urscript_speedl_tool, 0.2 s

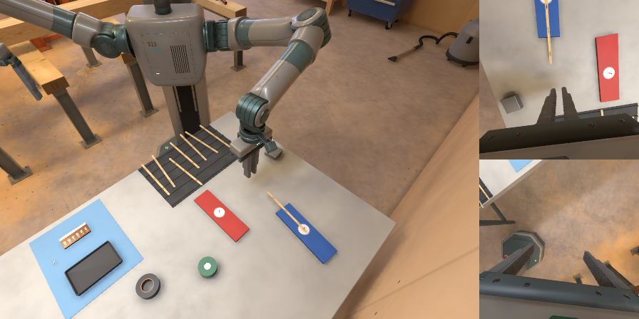R -724 520 690, 0 100 0, -100 0 -8, 128. L 34 692 517, 0 100 -1, -74 0 -68, 15. Base. Camera 1608, 0 77 63, 100 0 0

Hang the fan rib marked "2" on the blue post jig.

speedl(in_tool([0.000, 0.000, 0.000, 0.00, 0.00, 0.00]), a=5) # right
rq_move(0) # right
speedl(in_tool([-0.224, 0.001, -0.003, 0.03, 0.03, -0.14]), a=5) # left
rq_move(225) # left
set_base([0.000, 0.000, 0.00])
